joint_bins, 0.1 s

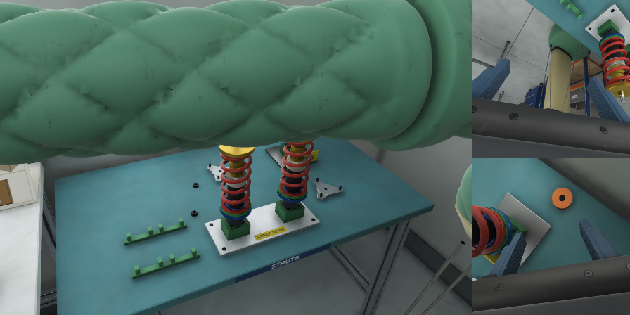R joints 73 29 -97 75 -96 42 -8, 945 -56 150, 28 41 -87, 81 -59 -1, 76. L joints 105 86 -114 101 110 -102 46, 547 640 384, -44 -25 -86, 50 -87 0, 110. Torso joints 816. Camera -136 605 744, 79 -27 -55, -31 -95 2

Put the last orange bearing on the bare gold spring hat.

125 119 129 113 128 126 131 177 128 128 128 128 128 128 128 255 128
